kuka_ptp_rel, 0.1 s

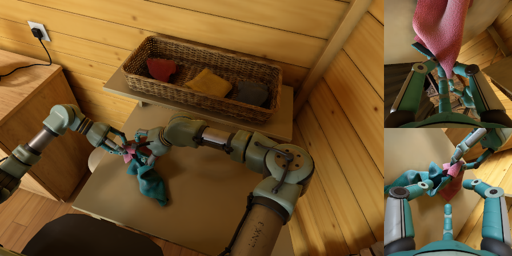R joints 97 22 -108 102 107 -46 74, 500 59 193, 10 56 -82, 95 19 24, 65, tips 0 -40 146, 35 20 146, -35 20 146. L joints 33 36 -23 92 124 -96 -129, 507 149 131, 7 -84 -54, 99 2 10, 5, tips 0 6 147, 11 -8 147, 3 -12 143. Torso joints 349. Base. Camera 118 -174 874, 60 13 -79, 29 -95 7

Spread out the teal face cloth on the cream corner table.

R: PTP_REL {A1 -1.45, A2 -0.09, A3 0.25, A4 -1.61, A5 1.35, A6 0.38, A7 -0.49}
R: GRIP(45.7)
R: SET_thumb({thumb_x 0.0, thumb_y 1.4, thumb_z 0.0})
R: SET_index({index_x -1.1, index_y -0.1, index_z 0.0})
L: GRIP(49.4)
